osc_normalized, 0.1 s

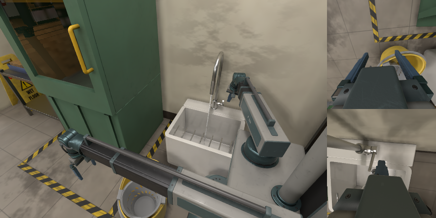R 249 -704 452, 14 -30 -95, -99 -1 -14, 0. L 793 169 439, 0 0 -100, 0 -100 0, 80. Camera 192 422 1200, 38 -69 -61, -90 -44 -5

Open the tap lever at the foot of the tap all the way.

[-0.113, 0.033, -0.001, -0.007, 0.027, 0.060, 0.00, 0.000, 0.001, 0.000, 0.000, 0.000, 0.000, -1.00]
